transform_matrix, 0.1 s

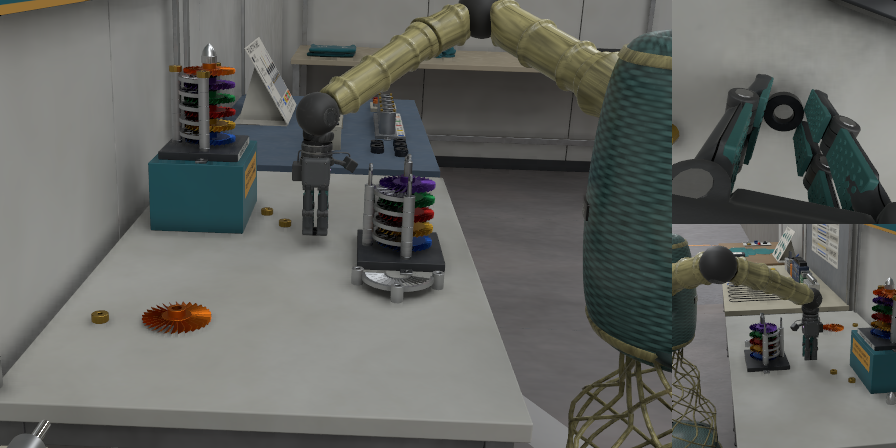R 706 -273 43, 0 0 -100, -16 99 0, 31. Base. Camera 365 1388 579, 17 -94 -30, -98 -19 3
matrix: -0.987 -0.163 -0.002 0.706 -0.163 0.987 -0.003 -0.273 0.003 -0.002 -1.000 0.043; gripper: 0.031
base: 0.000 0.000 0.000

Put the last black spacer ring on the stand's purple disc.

matrix: -0.986 -0.164 -0.003 0.705 -0.164 0.986 -0.005 -0.273 0.003 -0.004 -1.000 0.090; gripper: 0.021
